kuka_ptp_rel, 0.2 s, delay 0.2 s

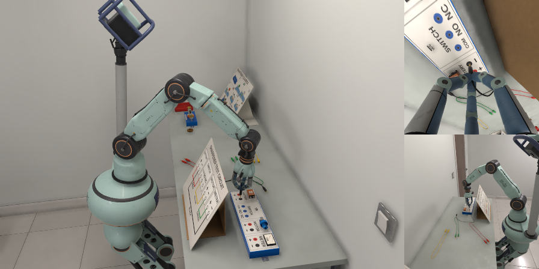R joints 25 30 94 10 58 -152, 446 -186 103, -9 15 -98, -50 85 17, 0, tips 0 -7 146, 7 4 147, -7 4 147. Torso joints 279. Base. Camera 150 -1453 1054, 9 88 -47, 99 -13 -4

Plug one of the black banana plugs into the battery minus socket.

PTP_REL {A1 -0.20, A2 0.34, A3 0.06, A4 0.06, A5 -0.42, A6 0.11}
GRIP(0.1)
